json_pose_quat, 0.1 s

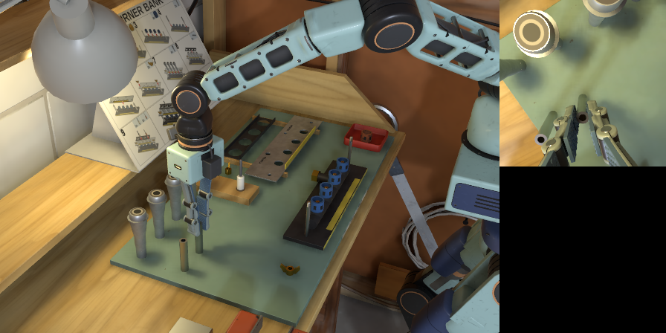R 540 336 87, 0 0 -100, -26 -97 0, 14. Base. Camera 55 1199 835, 34 -78 -53, -91 -41 2
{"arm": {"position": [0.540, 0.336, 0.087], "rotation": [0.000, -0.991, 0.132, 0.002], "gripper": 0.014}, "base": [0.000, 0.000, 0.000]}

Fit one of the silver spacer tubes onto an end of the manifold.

{"arm": {"position": [0.539, 0.335, 0.104], "gripper": 0.000}}
